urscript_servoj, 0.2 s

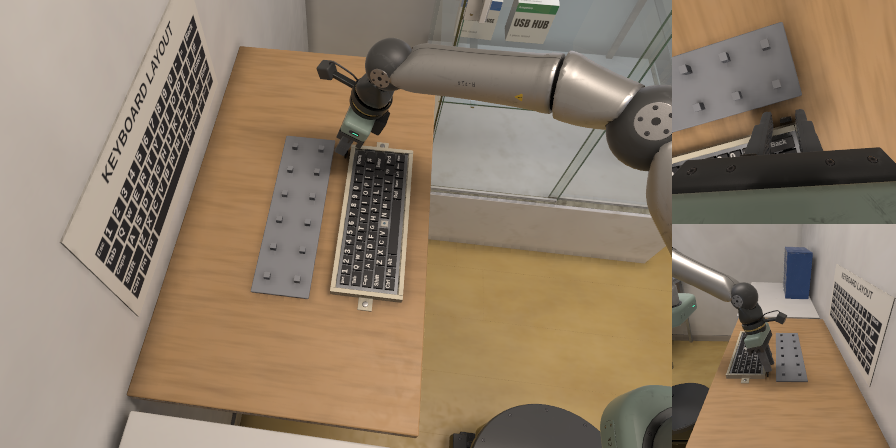R joints 69 69 55 60 131 -55 -12, 583 -498 894, 31 -6 -95, -19 -98 0, 27. Torso joints 521. Base. Camera 514 108 1652, 7 -49 -87, -99 -13 -1
servoj([1.2096, 1.2013, 0.9558, 1.0544, 2.2889, -0.9572, -0.2080])
rq_move(192)
set_torso([0.521])
set_base([0.000, 0.000, 0.0000])

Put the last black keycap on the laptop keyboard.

servoj([1.2020, 1.2361, 0.9852, 0.9947, 2.2962, -1.0065, -0.3278])
